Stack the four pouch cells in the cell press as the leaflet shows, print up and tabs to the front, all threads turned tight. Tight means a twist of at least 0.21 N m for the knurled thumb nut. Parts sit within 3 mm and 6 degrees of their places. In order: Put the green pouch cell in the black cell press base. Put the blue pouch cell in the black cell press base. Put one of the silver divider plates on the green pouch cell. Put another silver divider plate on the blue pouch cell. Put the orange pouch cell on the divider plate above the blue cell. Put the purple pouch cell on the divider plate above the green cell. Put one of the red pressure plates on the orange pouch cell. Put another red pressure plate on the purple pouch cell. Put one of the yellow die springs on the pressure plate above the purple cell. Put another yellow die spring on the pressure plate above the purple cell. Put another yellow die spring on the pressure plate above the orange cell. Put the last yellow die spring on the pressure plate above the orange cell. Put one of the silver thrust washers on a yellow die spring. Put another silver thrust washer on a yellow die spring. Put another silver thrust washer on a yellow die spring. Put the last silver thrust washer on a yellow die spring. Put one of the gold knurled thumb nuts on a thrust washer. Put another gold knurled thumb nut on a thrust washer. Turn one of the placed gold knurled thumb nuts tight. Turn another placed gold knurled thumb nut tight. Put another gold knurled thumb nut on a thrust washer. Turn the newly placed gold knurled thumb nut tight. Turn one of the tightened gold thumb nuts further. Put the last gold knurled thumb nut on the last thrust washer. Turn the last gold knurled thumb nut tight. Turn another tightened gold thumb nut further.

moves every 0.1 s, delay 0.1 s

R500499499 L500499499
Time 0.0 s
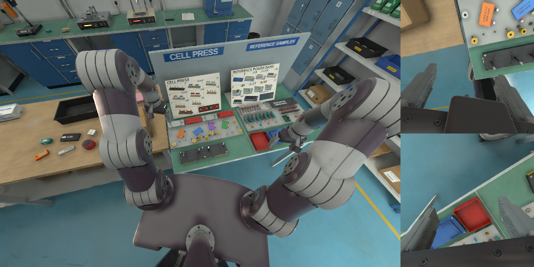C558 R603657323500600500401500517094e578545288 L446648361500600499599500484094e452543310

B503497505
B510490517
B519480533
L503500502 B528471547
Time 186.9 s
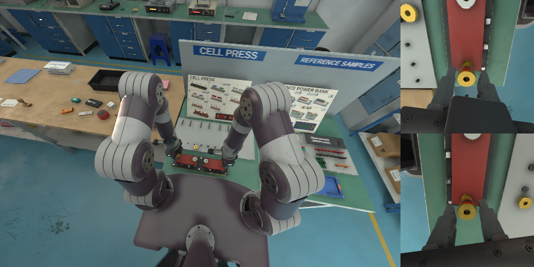C558 R534683310500600500484500599037e536556302 L466683322500600500474500404037e464556313

R500500499500445500500 L500499499500445499500
R500500499500444500500 L500499499500444499500
R500499499500444500500 L500500499500444500500
R501499498500444500500 L500500499500444500500
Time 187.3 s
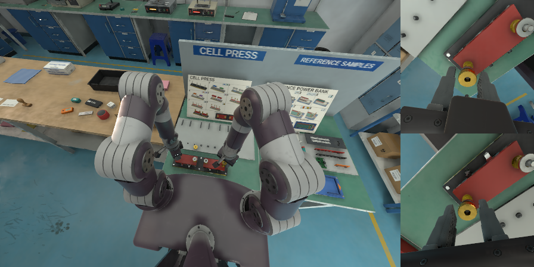C558 R534683310500600500416500554037e536556302 L466683322501600500554500416037e464556313

R501500498500444500500 L500499499500444499500
R500500499500444500500 L500499498500444499500
R500499500500444500500 L500500499500444500500
R500499499500444499500 L500500499500444500500
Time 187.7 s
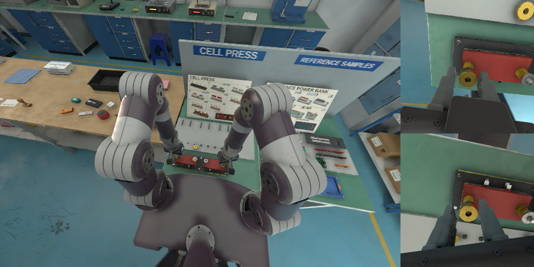C558 R534683310500600500404500471037e537556301 L466683322500600500599500487037e464556313

R500500498501444499500 L500499498500444500500
R501500498501444500500 L501499499500444500500
R501499499500443500500 L501499500501444500500
R500499500500444499500 L500499499501444499500
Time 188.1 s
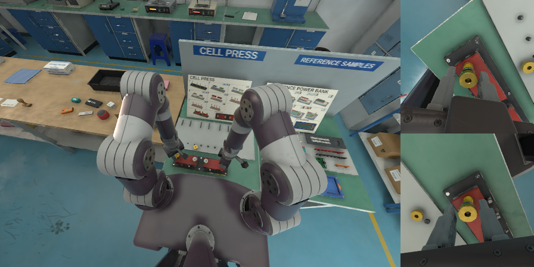C558 R534683310500600500461500408037e537556301 L466683322499600500574500567037e465556314

R500499500500444499500 L500499499500443499500e499500499
R500499499500444500500 L500499499500444499500e500499503
R500499500500443500500 L500499500500444500500e500500502
R500499500501444500500 L500499499500443500500e500500500
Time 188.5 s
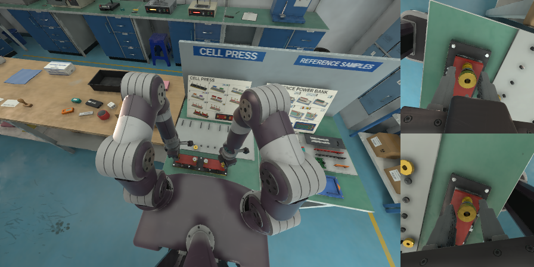C558 R534684310500600500545500411037e536557302 L466685322499600500497500600037e465557314

R500499499501444500500 L501499499500443500500e500500499
R500499499500444500500 L501499499501444500500e500500499
R500499499500457499484 L500499499500457500484e500500499
R500499499500480500500 L500499499500480500500e499500500
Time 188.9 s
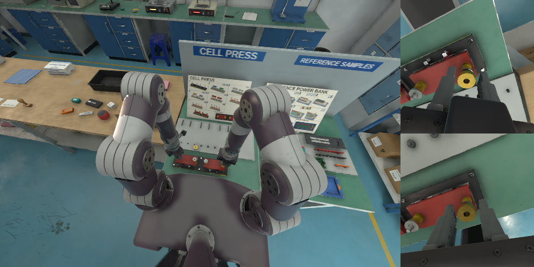C558 R534684310500600500597500476037e536557302 L466684322499600499422500562037e465557314

Le495507465
R502499499500500500494 L499499499500501500493e495507466
hold
R501499499501501500493 L498497497499501502500
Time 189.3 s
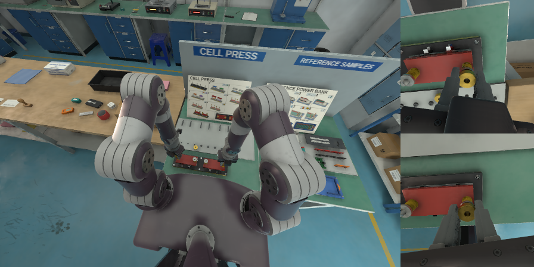C558 R534682310500600500600500495025e537556302 L467684323501600500411501547026e464557312

R501500499501502500504 L498497497499501503504
hold
hold
hold
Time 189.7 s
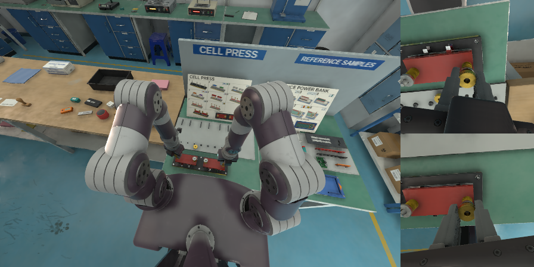C558 R533681310500600501600500495025e536555301 L466683322500600500411500546025e464557306

hold
hold
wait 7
Re501501498
Re503502493
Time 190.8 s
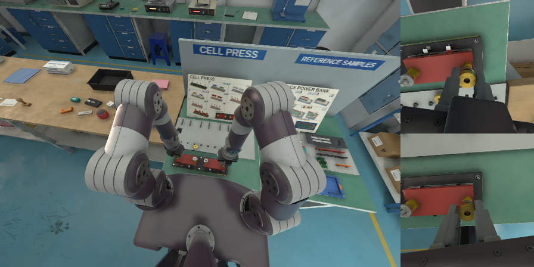C558 R533681310500600501600500495025e536555300 L466683322500600500411500547025e464557306

Re506504484
Re500500503
Re500500503
Re500500502
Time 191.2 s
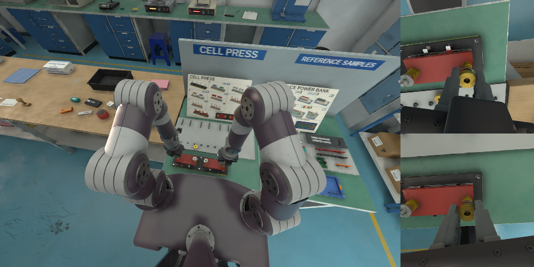C558 R533681310500600501600500495025e536555300 L466683322500600500411500546025e464557306

R502499499e500500502
Re500500502
Re500500502
Re501501501
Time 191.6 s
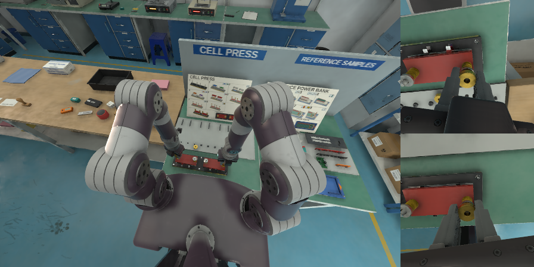C558 R533681310500600501600500495025e537555301 L466683322500600500411500546025e464557306

Re501501501
Re500500502
Re500500502
Re501501502
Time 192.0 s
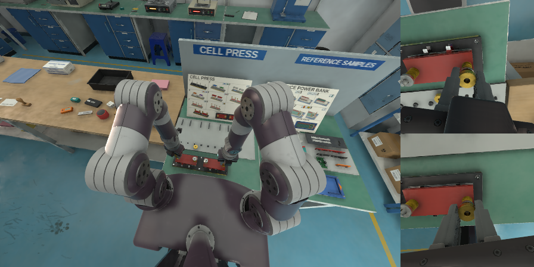C558 R533681310500600500600500495025e537555301 L466683322500600500411500546025e464557306

Re512509462
hold
hold
R502499499500526500500 L498497498500526501500
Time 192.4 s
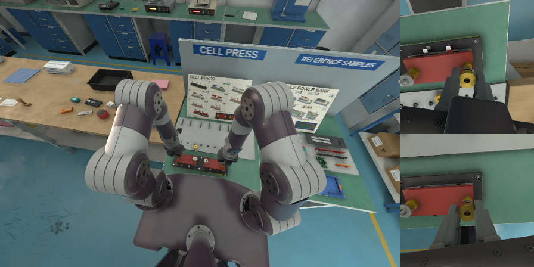C558 R533681310500600500600500495025e537555301 L466683322500600500411500546025e464557306

R502499498500551500500 L498497498500551501500
R502499498500559500500 L498497498500559501500e500498502
R501499498500560500500 L498497498500560501500
R501499498500561500500 L498497499500561501500e500498503
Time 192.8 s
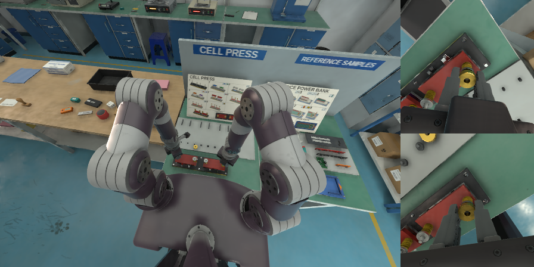C558 R533681310500600500573500432025e536555300 L466683322500600500461500592025e464557307

R501499498500561500500 L498497499500562501500
R501499498500561500500 L498497499500561501500
R501499498500561501500 L499497499500561501500
R501499498500561501500 L499497500500561501500
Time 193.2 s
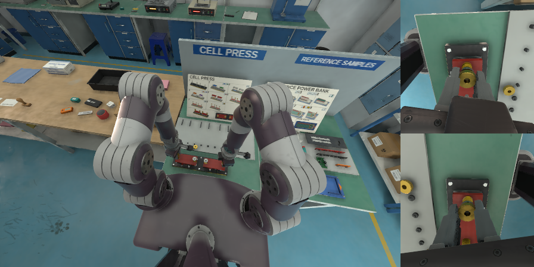C558 R533682310501600500492500400025e536555300 L466683322500600500548500588025e465556311

R500499498500561500500 L499497500500561501500
R500499498500561500500 L499497500500561501500
R500499498500560501500 L499497500501561501500
R500499499500559501500 L499497500501560501500
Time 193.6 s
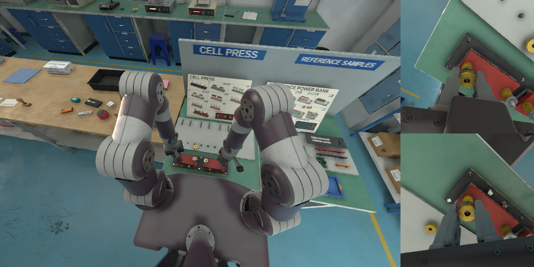C558 R533682310500600500417500445025e536555300 L466683322501600500599499516025e464556313

R500499499500560500500 L500497500501560501500
R500500499499559500500 L500497500501559501500
R500500499499559501500 L500497500501560501500
R500500499500559501500 L500497499501560501500
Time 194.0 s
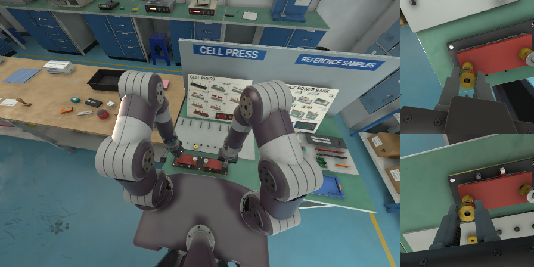C558 R534682310500600500405500531025e536555302 L466683322501600500574499433025e464556313

R500500499500559500500 L500497499501560501500
R500499500500559500500 L500497499501559501500
R501499500500559501500 L500497499501558501500
R501500500500558501500 L500497499501558501500
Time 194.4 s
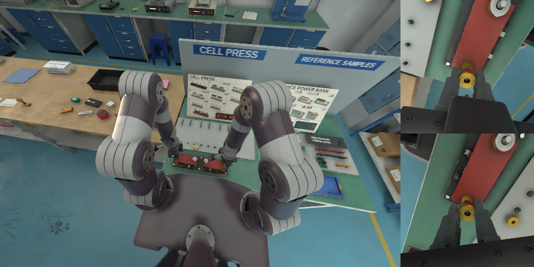C558 R533682310500600500465500594025e536555301 L466683322501600499492499400025e464556313

R501500500500559500500 L500497499501559501500
R501500499500559500500 L500497499501558501500
R501500499500557500500 L500497498501557501500
R501499499500548500500 L499497498501548500500
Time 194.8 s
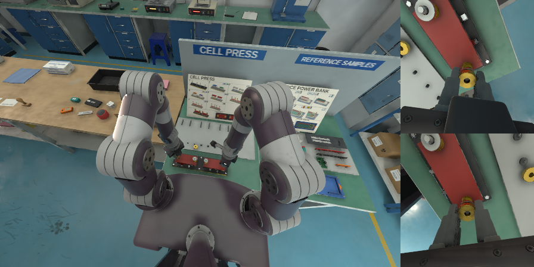C558 R534682310500600500551500586025e537555301 L466683322500600499417500444025e465556313

R501499499500536500512 L499497498500535500512
R501499499500519500500 L499497498500519500500
R501499499500506500500
hold
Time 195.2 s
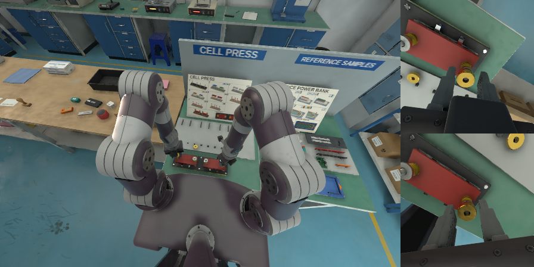C558 R534682310500600500583500555037e537555301 L466683322500600499401500485037e464555313

R500500499500495500500 L501500500500495500500
R500500499500475500500 L501500499500476500500
R500499499500454500500 L500499499500455500500
R500499498500445500500 L500499499500445500500
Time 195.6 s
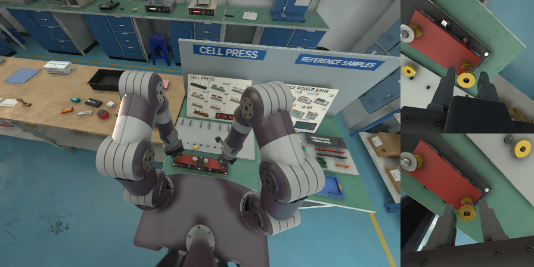C558 R534682310500600500567500574037e536555301 L466683322500600499408500461037e464556313

R500499498500443500500 L500499499500443500500
R501499499501443500500 L500499499500443500500
R501500499501443500500 L500499499500443500500
R500500499500444500500 L500499498500444500500
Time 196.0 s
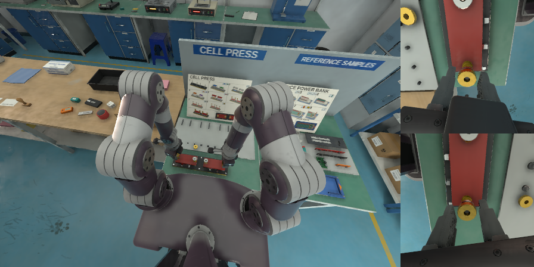C558 R534682310499600500486500599037e537555301 L466683322500600500471500404037e464556313

R500499499500444499500 L500499498500444500500
R501499499500444499500 L500500499500443499500
R500500499500444500500 L500500499500444499500
R500500498500444500500 L500499499500444500500
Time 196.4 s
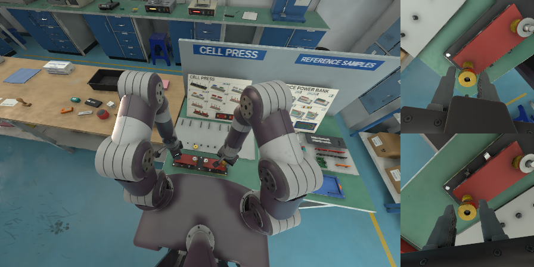C558 R534682310500600500416500554037e536555302 L466683322501600500554500416037e464556313

R501499498500444500500 L501499498500444500500
R501499499500444500500 L501499499500444500500
R501499499500444500500 L500499499500443499500
R500500499500443500500 L500500499500444499500
